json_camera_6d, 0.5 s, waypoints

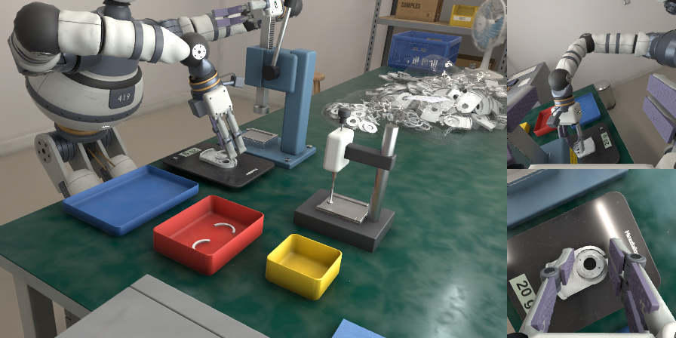R -55 -55 1003, 29 80 53, 53 33 -78, 42. L -54 -384 1079, -69 32 -65, -69 -2 72, 120. Camera 424, 7 -91 -41
{"right": {"position": [-0.055, -0.055, 1.003], "rotation": [0.798, -0.507, 0.326, 0.528, 0.326, -0.784], "gripper": 0.042}, "left": {"position": [-0.054, -0.384, 1.079], "rotation": [-0.220, -0.946, -0.237, -0.694, -0.019, 0.720], "gripper": 0.120}}

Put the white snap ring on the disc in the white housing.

{"right": {"position": [-0.053, -0.046, 1.008], "rotation": [0.795, -0.511, 0.327, 0.530, 0.324, -0.784], "gripper": 0.042}, "left": {"position": [-0.054, -0.384, 1.079], "rotation": [-0.220, -0.946, -0.237, -0.694, -0.019, 0.720], "gripper": 0.120}}
